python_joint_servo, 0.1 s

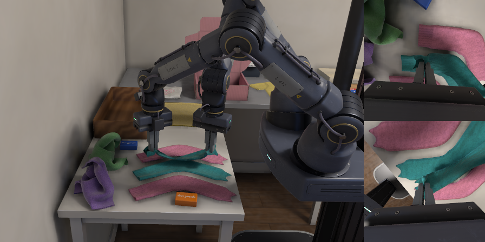R joints -29 48 13 106 -36 46 5, 367 43 846, 0 -1 -100, 89 -45 0, 3. L joints -14 56 8 76 -30 59 -24, 548 43 846, 0 0 -100, -87 -48 0, 3. Torso joints 481. Base. Camera 489 971 1371, -3 -91 -42, -100 2 3
right.servo_j([-0.506, 0.837, 0.220, 1.845, -0.627, 0.811, 0.079])
right.gripper.move(0.003)
left.servo_j([-0.243, 0.978, 0.134, 1.328, -0.524, 1.024, -0.422])
left.gripper.move(0.003)
torso.move(0.481)
base.move(0.000, 0.000, 0.000)

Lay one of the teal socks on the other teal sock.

right.servo_j([-0.526, 0.896, 0.201, 1.826, -0.645, 0.773, 0.106])
right.gripper.move(0.000)
left.servo_j([-0.217, 0.992, 0.123, 1.351, -0.537, 0.979, -0.432])
left.gripper.move(0.001)
